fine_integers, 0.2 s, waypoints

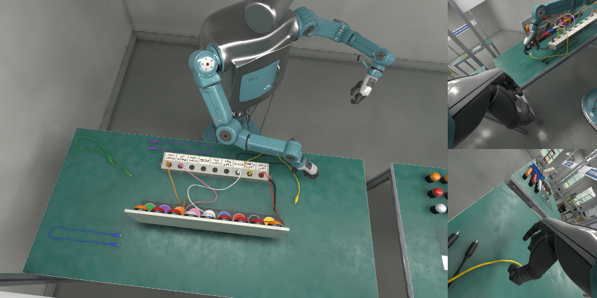R 565 6 71, 6 -6 -100, 74 67 0, 42, tips 15 8 118, 15 86 118, 6 43 74. L 376 396 189, -17 -20 -97, -77 64 0, 10, tips 17 -29 106, 17 -65 108, 6 -43 74. Base. Camera 731 -567 1293, -34 23 -91, 50 87 3
56489,589,7108,12374,27991,-470,4183,1463,767,11807,1526,8566,11836,621,4334,7442,37583,39589,18882,12236,-26291,1641,992,1745,-2912,10626,1747,-6475,10790,633,-4334,7406,0,0,0

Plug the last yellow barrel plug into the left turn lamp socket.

56489,583,9422,12386,27996,-488,4167,1458,765,11815,1529,8586,11838,619,4335,7455,37586,39590,18879,12238,-26292,1640,1016,1744,-2853,10668,1728,-6442,10784,630,-4366,7423,-4,-18,-1
